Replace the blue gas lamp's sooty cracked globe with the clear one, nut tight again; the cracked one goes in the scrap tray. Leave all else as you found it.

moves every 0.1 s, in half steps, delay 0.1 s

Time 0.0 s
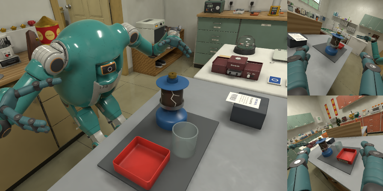C532 R440564346599507511508529405126t500425646i512574647m488574647e355614383 L534576474491508401406468506126t500575645i512426647m488426647e510615584

hold
R500494500 L500494500
R499480502e504486498 L500480500e501496490
R499464502498500499500e506470500 L499464502498500499500e499486483
R499450502e504460498 L499452502e501474483
R497446500e504454495 L500446500e509466487
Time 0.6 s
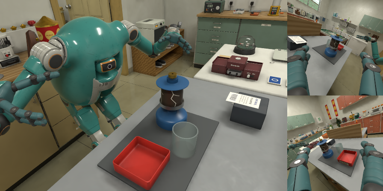C532 R440558346599507511509528404126t500425646i512574647m488574647e356610383 L534570474491507401405469507126t500575645i512426647m488426647e510614582

R498450499500500500500e504456498 L500450500498500499500e503462490
R500456500498500499500e502458501 L498456499e498462493
R499460502e500460506 L497460500e495464493
R499458502e499456504 L499458502e496462492
R500462500e499458504 L502460501e495462493
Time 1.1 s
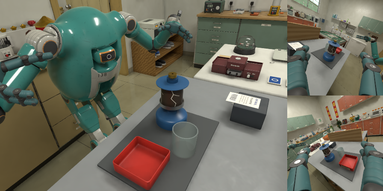C532 R439544347599506511509527404126t500425646i512574647m488574647e357598382 L534556474491507401405469507126t500575645i512426647m488426647e511604580

R501466498e498458506 L501466498e494462495
R503478497502500501500e497462510 L501478498502500501500e485466496
R503496497503500503500e497474513 L501496498503500503500e483478496
R503506497 L501506498
hold
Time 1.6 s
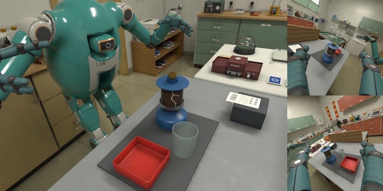C532 R440539346599507511509529405126t500425646i512574647m488574647e356588384 L534550474490508401406468507126t500575645i512426647m488426647e508595578

hold
L500494500
hold
B500497499
B501491498
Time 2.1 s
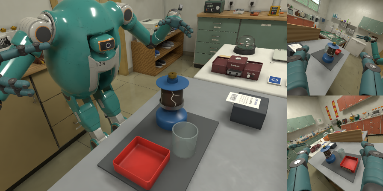C532 R440539346599507511509529405126t500425646i512574647m488574647e356588384 L534551474491508401406468506126t500575645i512426647m488426647e507595578

B502484497
B502477496
B502472495
R498500499 B503469494
B503468494
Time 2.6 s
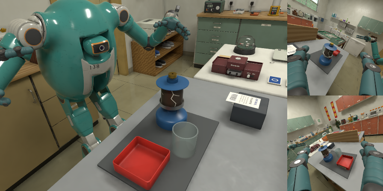C532 R432539336599507510507529404126t500425646i512574647m488574647e349588377 L528551463489508401406468508126t500575645i512426647m488426647e503595569

B503470494
B502474495
B502480496
B501487498
hold
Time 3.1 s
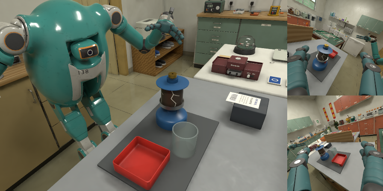C532 R421539324599507508505529404126t500425646i512574647m488574647e339588366 L519550449487508401406468510126t500575645i512426647m488426647e496595554

hold
hold
hold
hold
hold
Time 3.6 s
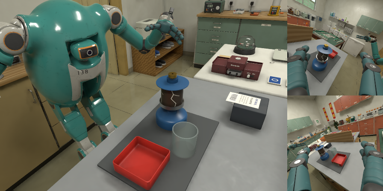C532 R421539324599507508505529404126t500425646i512574647m488574647e338588365 L519551449487508401406468510126t500575645i512426647m488426647e496595553

hold
hold
R509506507499500502500t500505500i500495500m500495500 L501500496504502498500t500492500i500508500m500508500
R522514517498498503500 L502502488508506493500t500488500i500512500m500512500
R544526532495496506500 L502504478514510488500t500489500i500512500m500512500
R561538546494494508500t500503501i500498501m500498501 L502504468520514485500t500491500i500511500m500511500
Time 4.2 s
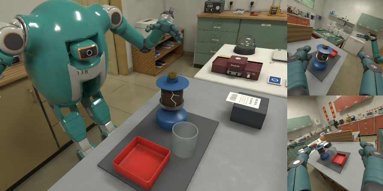C532 R423540326599508508506528404124t500429646i512570647m488570647e338589365 L519551447485511402405470511118t500568646i512433647m488433647e498594553

R571544556493494509500t500510503i500493502m500493502 L506504464524516483500t500493500i500511500m500511500
R574548558490494510500t500502500i500498500m500498500 L505504461526516480500t500494500i500511500m500511500
R577548558490492510500t500506501i500494501m500494501 L503504461526516480500t500494500i500511500m500511500
R577548558491492511500t500495498i500504499m500504499 L501504460526518480500t500494500i500511500m500511500
R575546560491492511500i500504499m500504499 L504504460526518480500t500493500i500511500m500511500
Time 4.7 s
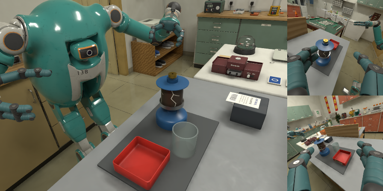C532 R440551339598516512509521403112t500435647i512565648m488565648e342593367 L520552439476532408404481518093t500557646i512448647m488448647e516579546

R575546560491494511500 L504504460526516480500t500492500i500511500m500511500
R575548560493494509500e539512490 L503504461526516480500t500491500i500510500m500510500
R575548560491492508500e547514489 L502504458528518481500t500491500i500505500m500505500
R577548558490492510500e551510487 L502504458528518481500t500491500i500504500m500504500
R577548558491494511500e558508488 L502504458526518480500t500491500
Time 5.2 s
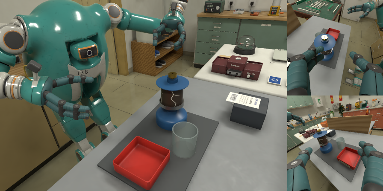C532 R463566357594527518515514402120t500431646i512568647m488568647e351595364 L521555427470561427406494533065t500545646i512464647m488464647e531562530

R575548560491494511500e566512491 L502504458525518479500t500498499i500504499m500504499
R575548560491492511500e571514495 L501506460526516480500t500489498i500511498m500511498
R577546558491492511500e575514498 L501504460526516480500t500498500i500502500m500502500
R575548560491494511500e577514505 L501504457527518478500t500489498i500505499m500505499
R575550560491494511500e578514511 L501506457526518480500t500501501i500495501m500495501
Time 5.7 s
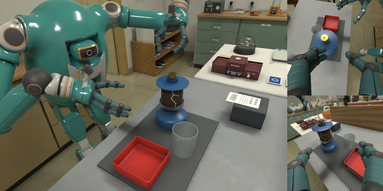C532 R484579374590538522521507402120t500431646i512568647m488568647e369599362 L521556416474582450412501548046t500534645i512471646m488471646e536550508

R575546560491492511500e580512515 L499506459526518480500
R572544557493494509500 L501506460526518480500t500504501i500495501m500495501e491448424
R564542551493494509500 L501506457525516479500e488432432
R549530538493496505500 L501506457525516479500e482428435
R530516524495498503500 L499506459525518479500e475432435
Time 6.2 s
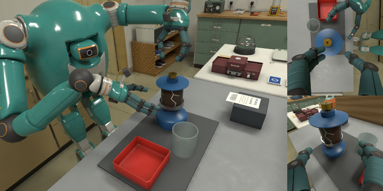C532 R503592390584548524526502404120t500431646i512568647m488568647e390602366 L522559406484596476422503562051t500535646i512467647m488467647e535536486

R513508510 L500508462525516481500e469442432
R503502502 L500504464522514482500e466450437
L501504476516510487500e474466456
L501502486509508492500e483478474
L499502494
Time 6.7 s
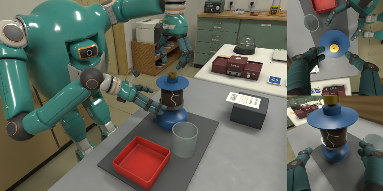C532 R507594393583550523527500404120t500431646i512568647m488568647e395602368 L522560396498600498432500573052t500535646i512466647m488466647e527521469

hold
L500500500
hold
hold
R504504501502500497500t500506500i500493500m500493500 L500508500t500495500i500505500m500505500
R510510503503500492500i500491500m500491500 L502520501
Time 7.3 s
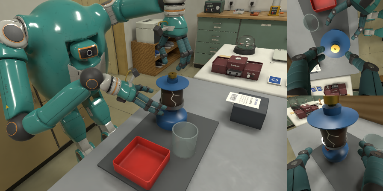C532 R507594393583550523527500404120t500431646i512568647m488568647e394602368 L522561396500600500433500574052t500535646i512466647m488466647e526520468

R519518508505498484500i500496500m500496500 L502534501t500495500i500505500m500505500
R528522512506498479500t500502500i500497500m500497500 L500540503500502500500t500495500i500505500m500505500
R538524513506500479500t500501500m500498500 L500536503t500492498i500506499m500506499
R546518513504502482500t500502500 L502524501t500497500i500503500m500503500
R540512514t500501500i500501500m500501500 L500512500t500493499i500506499m500506499
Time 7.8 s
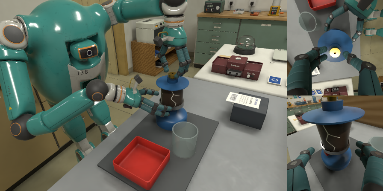C532 R514598395589537526528501404106t500437646i512561647m488560647e393607374 L523569396500600500434500575037t500527645i512473647m488473647e528525469

R528506510t500506501i500495500m500496500 Lt500502501i500499500m500499500
R513502503501500498500t500502500i500499500m500499500 Li500499500m500499500
Rt500506501i500496501m500496501
R500500500500500500500t500498500i500501500m500501500
Rt500498499i500501499 L500500500
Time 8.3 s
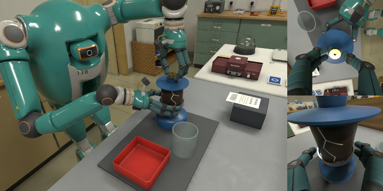C532 R520600397591532526527501404099t500442646i512558647m488558647e397608377 L523570396500600500434500575035t500526646i512475646m488475646e528526469

hold
Rt500499499m500501499
Rt500504500i500497500m500498500 Lt500495500i500504500m500504500
Rt500513500i500488500m500489499 L500502500499500502500
Ri500487500m500489500 L499504502t500494500i500505500m500505500
Ri500488500m500489500 Lt500494500i500505500m500505500
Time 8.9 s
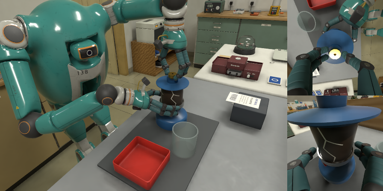C532 R520600397591532526527500404099t500442646i512558646m488558647e397607377 L523570396500600500434500575032t500525646i512476646m488476646e528526470

Rt500496500i500498500m500499500 Lt500495500i500505500m500505500
Rt500503501i500493501m500496501 Lt500499500i500505500m500505500
Rt500510501i500489501m500492501 Li500499500m500505500
Rt500514500i500487500m500489500 Lt500494498i500503499m500502499
Rt500516499i500484499m500486499 L500500500t500488496i500507498m500505498
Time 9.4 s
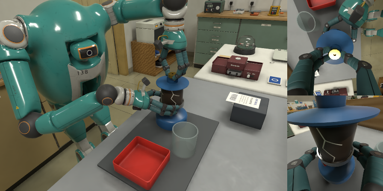C532 R520600397591532526527500404086t500447646i512552647m488549647e397607376 L522571396499600499434500575023t500521646i512481647m488482647e528526470

Ri500483499 L500500500500498500500t500482493i500512496m500509496
L500500500500494500500t500477490i500516494m500515494
Rm500489499 L500500500500490500500t500475488i500518493m500517493
L501498498500482500500t500473486i500520491m500519492
L501498498500474500500t500471484i500522490m500521491
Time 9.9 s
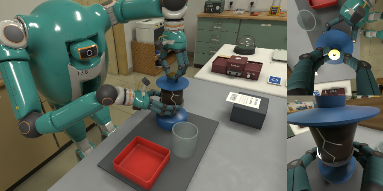C532 R520600397591532526527501404083t500449646i512551646m488546647e397607376 L522571396499600499430500571019t500518645i512482646m488483646e528526470

L501498498500468500500t500469483i500523490m500522490
L501498498500466500500
L501498498500476500500
hold
hold
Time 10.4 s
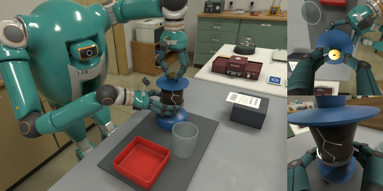C532 R520600397591532526528501404082t500449646i512551646m488546647e397607376 L522571396499600500415499553018t500518645i512482646m488483646e528526470

L501498498498494499500
L501498498498476499500
L501498498500454500500
L501498498500428500500
L501498498500410500500
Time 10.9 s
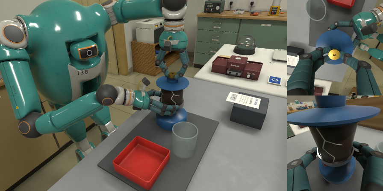C532 R520600397591532526528501404082t500449646i512551646m488546647e397607376 L522571396499600499405499532018t500518645i512482646m488483646e528526470

L502498497500398500500
L502498497500392500500
L504498498499390502500
L504498498499390502500
L504498498502390501500
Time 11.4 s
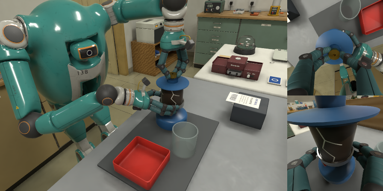C532 R520600397591532526528501404082t500449646i512551646m488546647e397607376 L522571396499600499420498440018t500518645i512482646m488483646e528525470

L504498498502390501500
L503498500500390500500
L504498501500392500500
L504498501500390500500
L504498501500390500500
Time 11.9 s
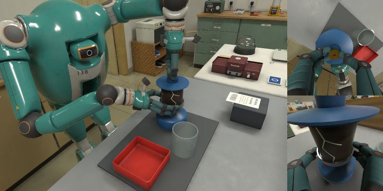C532 R520600397591532526527501404082t500449646i512551646m488546647e397607376 L523571395499600499508499400018t500517645i512482646m488483646e528524470

L504498501500390500500e499486504
L503498502500390500500
L502496501500390500500t500471485i500524490
L502498501500390500500
L502498501500392500500
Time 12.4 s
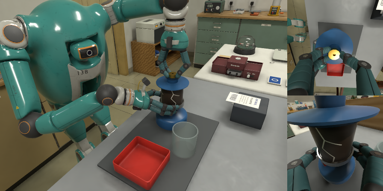C532 R520600397591532526527501404082t500449646i512551646m488546647e397607376 L523571396499600499590501456018t500517645i512482646m488483646e527522470

L502496501500392500500
L502496501499390502500
L499498502499392502500
L499496502500392500500
L500496500500394500500
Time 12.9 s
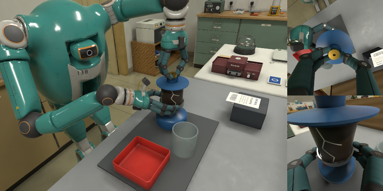C532 R520600397591532526527501404082t500449646i512551646m488546647e397607377 L523571396499600499585502553018t500517645i512482646m488483646e528520471

L500498500500408500500
L500498500500430500500
L500498500500460500500
hold
hold
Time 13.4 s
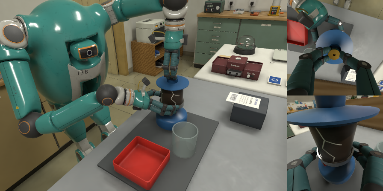C532 R520600397591532526527501404082t500449646i512551646m488546647e397607377 L523571397499600499537501593018t500517645i512482646m488483646e527519471

hold
L501498498500502500500t500484494i500513496m500511496
L501498498500506500500t500501500i500501500m500501500
L501498498500510500500t500501500i500499500m500499500
L501498498500518500500t500502500i500497500m500497500
L500498500500544500500t500502500i500497500m500496500
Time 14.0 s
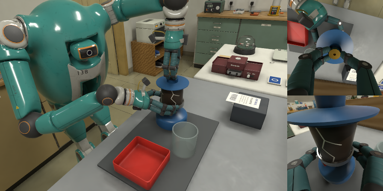C532 R520600397591532526527501404082t500449646i512551646m488546647e397607377 L523571396499600499542501591022t500520646i512480647m488482646e527519471

L498500499500572500500t500503500i500497500m500496500
L498500499500590500500t500503499
L500500497498600499500
L500500497500604497500m500499500
L498500499501606498500t500501500m500498500
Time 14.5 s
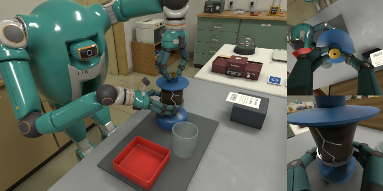C532 R520600397591532526527501404082t500449646i512551646m488546647e397607377 L523570396499600499593502537030t500524645i512476647m488478646e527520471

L498500499500604500500
L498500499500606500500t500501501
L498500499498606499500
L497500498498604499500
L497500500500604500500
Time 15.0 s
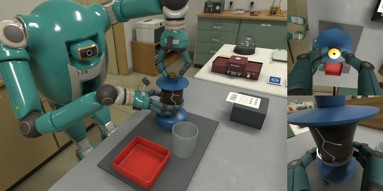C532 R520600397591532526527501404082t500449646i512551646m488546647e397607377 L523570395499600499582500443032t500525646i512476647m488476646e527522470

L497498500500606500500
L497498500498606499500
L497498500498604499500
L497500500500606497500
L497500500501606498500
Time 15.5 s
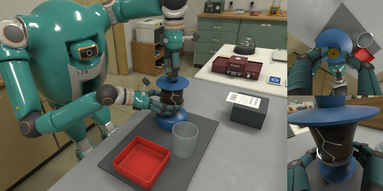C532 R520600397591532526527501404082t500449646i512551646m488546647e397607377 L522570395499600499498499400032t500525646i512476647m488476646e527524469

L498500503500604500500
L498500503500604500500
L499500504500606500500
L499500502500604500500
L502500501498604499500
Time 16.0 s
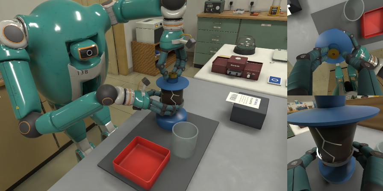C532 R520600397591532526527501404082t500449646i512551646m488546647e397607377 L522570396499600500415499447032t500525646i512476647m488476646e527525469

L500498503498604499500
L500498503500606500500
L502500501500606500500
L502500501500604500500
L502500501500604500500
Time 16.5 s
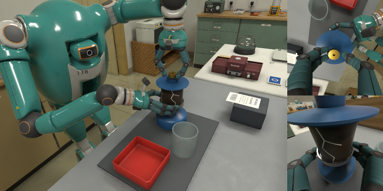C532 R520600397591532526527501404082t500449646i512551646m488546647e397607377 L522570396499600499409500541032t500525646i512476647m488476646e528526470

L502500501500606500500
L502500501500604500500
L502500501500586500500
L500500500498566499500
L500498500498538499500
